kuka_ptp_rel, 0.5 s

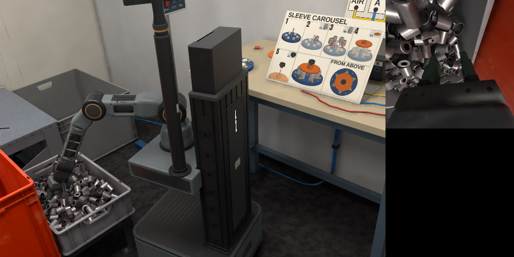R joints -31 76 74 -101 -1 -30, 577 311 432, 42 26 -87, 24 89 38, 42. Torso joints 266. Base. Camera -794 1132 1543, 49 -72 -50, -85 -51 -9

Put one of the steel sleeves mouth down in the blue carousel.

PTP_REL {A1 -10.60, A2 6.10, A3 -7.39, A4 31.11, A5 29.75, A6 -18.99}
